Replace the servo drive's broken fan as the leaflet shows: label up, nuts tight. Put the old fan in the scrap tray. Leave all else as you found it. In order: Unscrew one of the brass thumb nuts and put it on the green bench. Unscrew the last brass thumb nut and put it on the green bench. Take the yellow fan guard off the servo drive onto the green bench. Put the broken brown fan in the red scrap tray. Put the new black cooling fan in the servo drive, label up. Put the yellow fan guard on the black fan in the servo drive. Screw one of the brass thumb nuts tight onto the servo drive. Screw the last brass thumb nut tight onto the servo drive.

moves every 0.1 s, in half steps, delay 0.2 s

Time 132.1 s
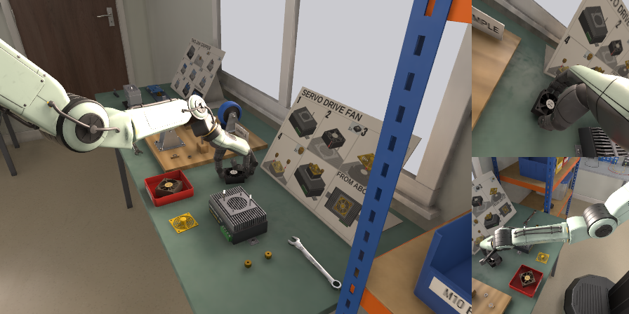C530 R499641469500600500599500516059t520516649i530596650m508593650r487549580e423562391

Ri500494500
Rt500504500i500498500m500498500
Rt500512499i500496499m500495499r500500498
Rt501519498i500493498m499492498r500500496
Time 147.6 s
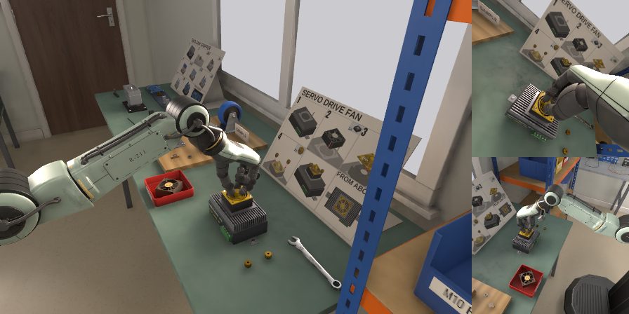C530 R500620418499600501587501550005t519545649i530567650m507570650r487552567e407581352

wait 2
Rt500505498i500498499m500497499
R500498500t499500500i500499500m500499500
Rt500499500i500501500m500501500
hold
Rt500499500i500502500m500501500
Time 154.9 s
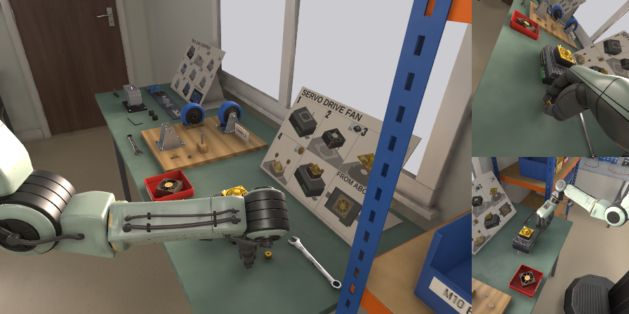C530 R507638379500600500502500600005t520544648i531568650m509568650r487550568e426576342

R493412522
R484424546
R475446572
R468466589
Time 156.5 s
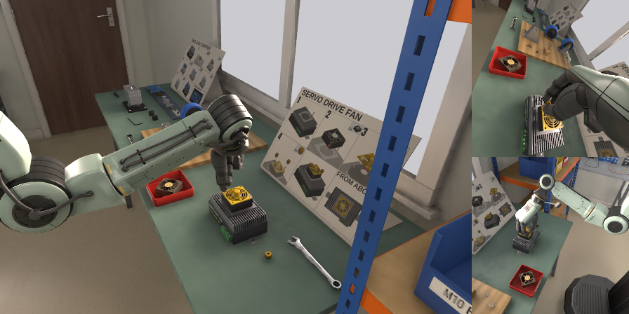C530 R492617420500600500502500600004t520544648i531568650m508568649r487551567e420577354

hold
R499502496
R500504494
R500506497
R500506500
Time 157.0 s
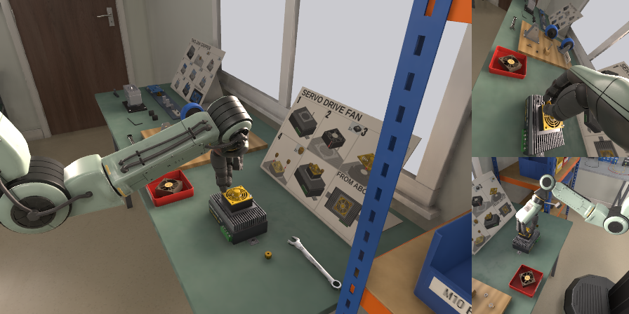C530 R492617420500600500502500600004t520544648i531568650m508568649r487551567e420577354

R500506500
R499506498
R499504498
hold
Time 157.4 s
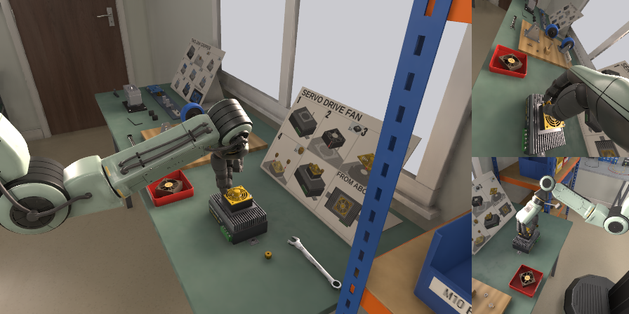C530 R492619419500600500502500600004t520544648i531568650m508568649r487551567e420577354

hold
Rt501507498i499495498m500496498
R500498500t500502499i500498499m500499499
Rt500499500i500501500m500501500
hold
Ri500501500m500501500
Rt500499500i500501500m500501500
Rt500497500i500503500m500503500
R501500502t500493500i499506500m500506500r500499504
R511504512t500495500m500506500r500497507
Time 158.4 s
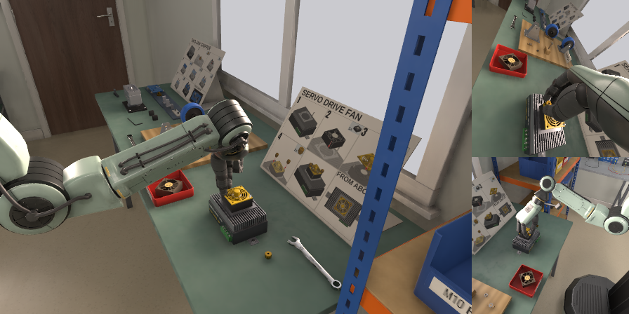C530 R492619419500600500502500600008t519543649i531570650m508570650r487551567e420577354

R514506522i500503500m500503500r500497508
R487504519r500498507
R457500506r500500506
R451500477t503505499i500499500
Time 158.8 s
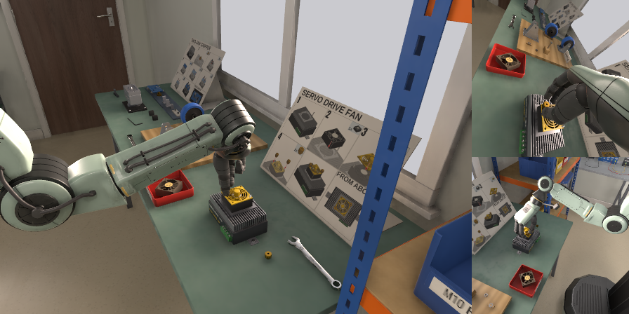C530 R494620422500600500502500600023t519534649i531576650m508576650r487548574e421576355

R472498458t503506499
R529500469t501502500r500500501
R575502495t500500501
R561502521t499499500m499493498
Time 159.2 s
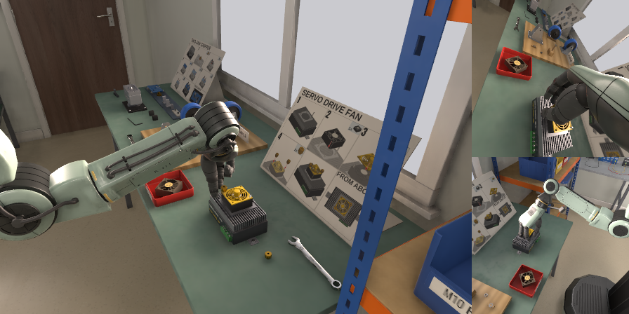C530 R486619418501600500502500600019t520537648i531575650m508576650r487548579e414579352

R512500538
R467500529m500499500
R443498507
R446498478
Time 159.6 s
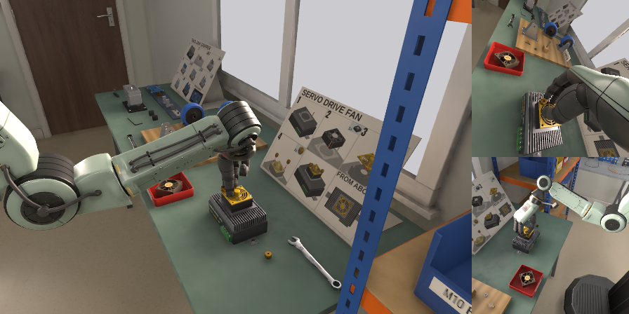C530 R496620422499600500502500600019t519537649i531575650m508575650r487548580e423576355

R474500459t504505500
R533502468
R577502494t501500500
R561502521
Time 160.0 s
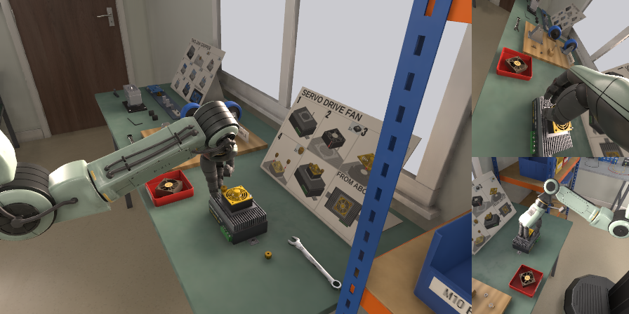C530 R487619417500600501502499600020t519537649i531575650m508578651r487548580e416578352

R512500538m500496499
R467498529m500499500
R443498507t499500500
R448500479t503503500
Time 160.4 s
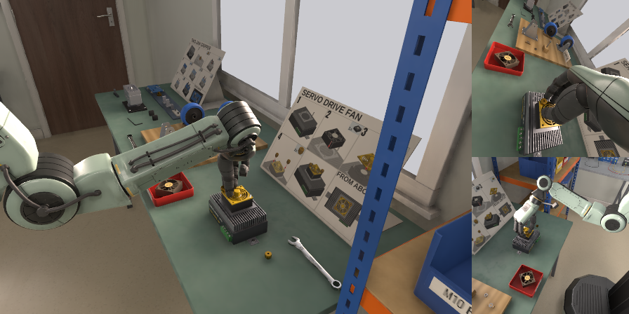C530 R495620422500600500502500600020t519536649i531575650m508575650r487548580e421576355

R474500459t503505500m500501500
R533500468t501502500
R577502494
R561502521t500499500m499493498
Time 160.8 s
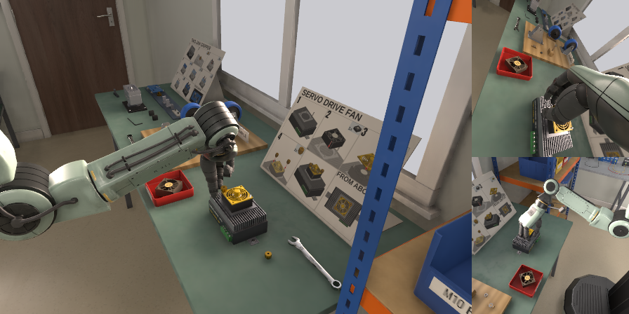C530 R487620417500600501502499600020t520537649i531575650m508578651r487548580e416578352

R513500539
R467498529
R444498506t499500500
R448500477
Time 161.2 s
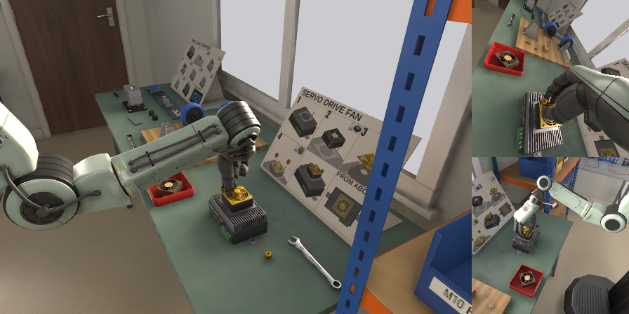C530 R495620422500600500502500600020t519536649i531575650m508575650r487548580e421576355

R474500459t503505499
R533502471t501502500
R578502495t501501500
R561500521
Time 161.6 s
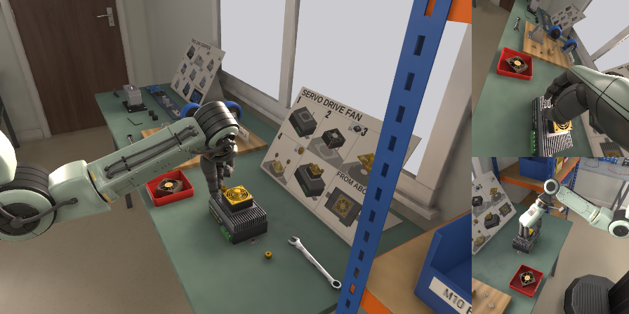C530 R487620417500600501502499600020t519537649i531575650m509577651r487548580e416578352

R513500536m499491497
R470498526m499491497
R444498506t499500500m499498499
R448500479t503503499m500501500
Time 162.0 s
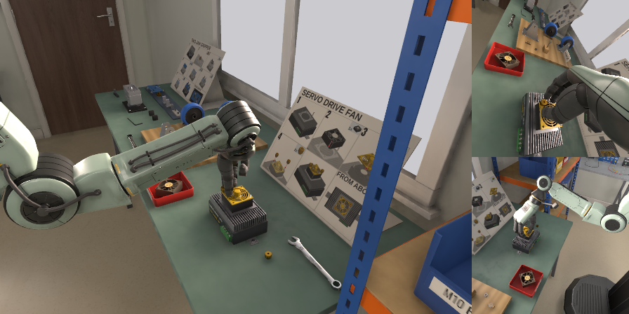C530 R495620422500600500502500600020t519536649i531575650m508575650r487548580e421576355

R474500459
R533502468
R577502494
R561500521
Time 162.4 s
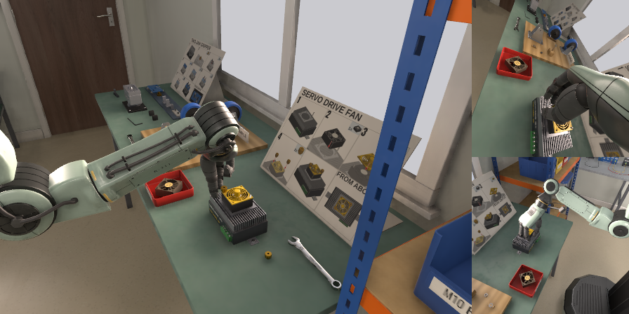C530 R487620417500600501502499600020t520537648i531575650m509577650r487548580e416578352

R512500538m499496499
R467498529
R444498506
R448500479
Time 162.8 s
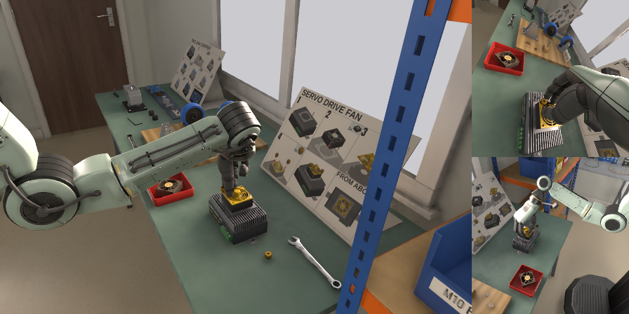C530 R496620421499600500502500600019t520537648i531575650m508575650r487548580e423576355

R474500459
R533500468
R578502495
R561502521m499493498
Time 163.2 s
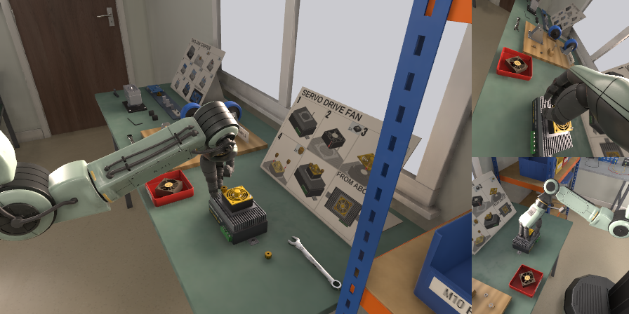C530 R486619418501600500502500600019t520537648i531575650m508575650r487548580e414579351

R512500538
R467498529
R444498509
R448498479
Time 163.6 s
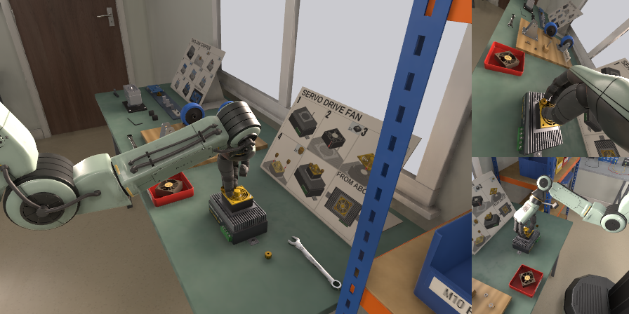C530 R496620421499600500502500600019t520537648i531575650m508575650r487548580e423576355

R474500459t503505500
R533502468t500501500
R576502492
R550500509
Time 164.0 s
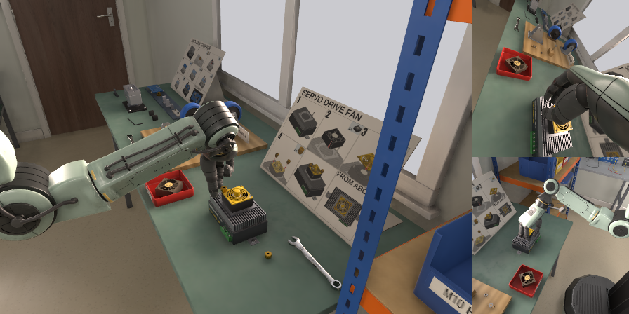C530 R487620417500600501502499600020t520537649i531575650m508578650r487548580e416578352

R497500518
R479500513i499496499
hold
R498498501
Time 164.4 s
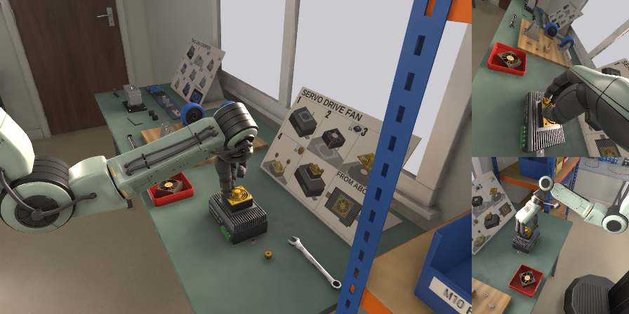C530 R494620419499600500502500600019t519537649i531576650m508575650r487548580e421577354

hold
hold
hold
R509498511
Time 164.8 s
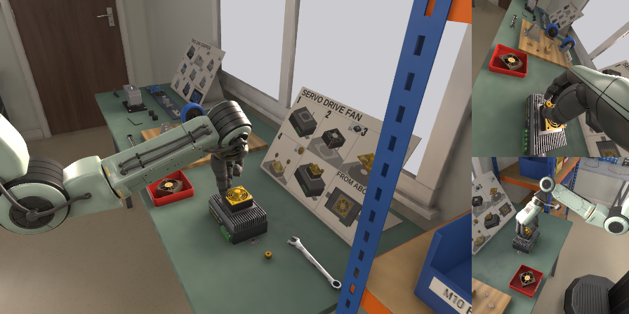C530 R492620420500600500502500600018t519537648i531575650m508575650r487548580e420577354

R514500519
R488502516
R457500506
R452500478
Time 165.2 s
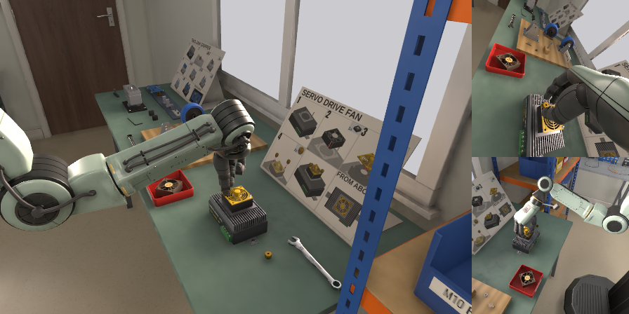C530 R494620422500600500502500600022t519534649i531575650m508575650r487548580e421576355

R470498457t503506499
R528500468t501502500
R575502495
R562502523t500499500
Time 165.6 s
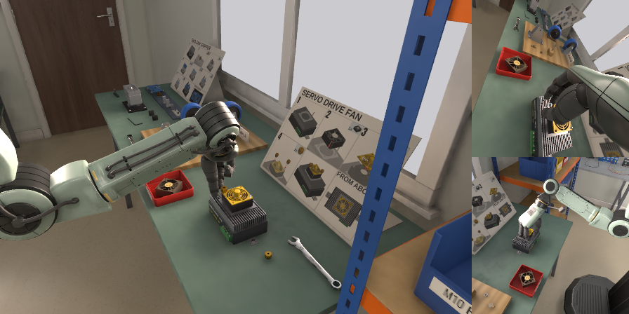C530 R486619418501600500502500600019t519537649i531575650m508575650r487548580e414579352

R512502538i499498499
R465498527
R441498506
R448500479
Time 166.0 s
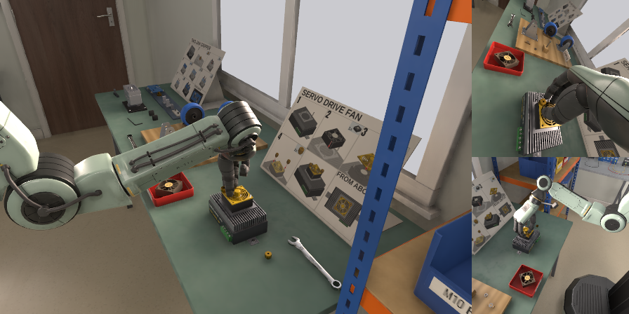C530 R495620422500600500502500600020t519536649i531575650m508575650r487548580e421576355

R474500459t503504500
R533502468t500501500
R577502494
R561500521
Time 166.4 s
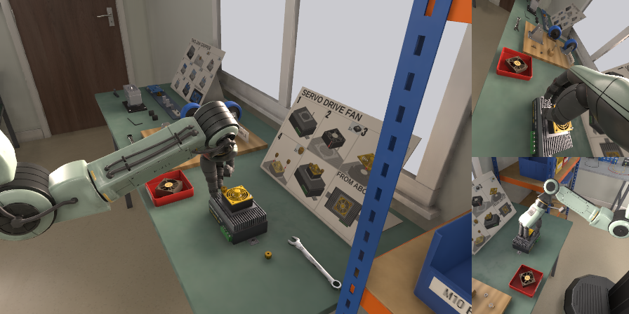C530 R487619417500600501502499600021t520537649i531575650m508578651r487548580e416578352

R512500538
R467498529
R443498507
R448500479t504503500
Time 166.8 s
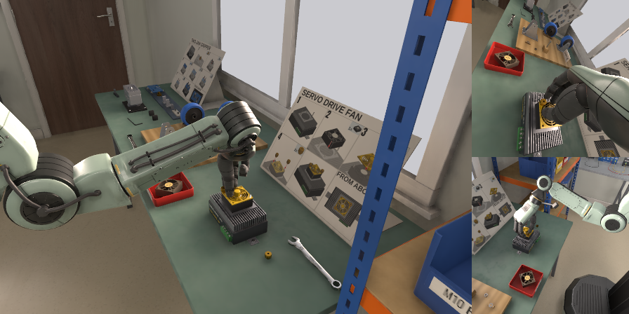C530 R496620421499600500502500600020t519537649i531576650m508575650r487548580e423576355

R474500459t504505499
R533502468t501501500
R577502494
R561500521
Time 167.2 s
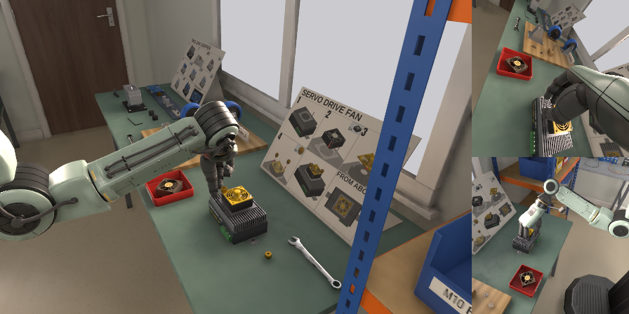C530 R487619417500600501502499600020t520537649i531575650m508577650r487548580e416578352

R512500538
R467498529
R443498507
R448500479
